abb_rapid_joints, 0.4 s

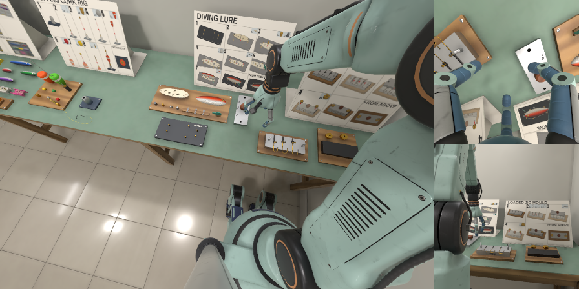R joints -16 15 109 -4 46 -12, 412 117 96, -1 -1 -100, 86 51 -1, 87, tips 0 -56 147, 43 25 147, -42 24 147. Torso joints 160. Base. Camera 36 222 624, 35 8 -93, 21 -98 0
MoveAbsJ [-15.6,15.2,109.3,-4.5,45.6,-12.2], vmax, fine, tool0;
g_MoveTo 86.9;
Set_thumb [0.0,-56.4,146.6];
Set_index [43.0,25.1,146.8];
Set_middle [-41.7,24.0,146.8];
Set_torso [160.2];
Set_base [0.0,0.0,0.0];

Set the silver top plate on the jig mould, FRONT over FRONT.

MoveAbsJ [-19.0,22.8,96.4,-4.6,50.7,25.5], vmax, fine, tool0;
g_MoveTo 56.5;
Set_thumb [0.0,-41.4,146.6];
Set_index [28.7,16.9,146.9];
Set_middle [-28.8,16.2,146.8];
Set_base [0.1,-0.1,0.0];
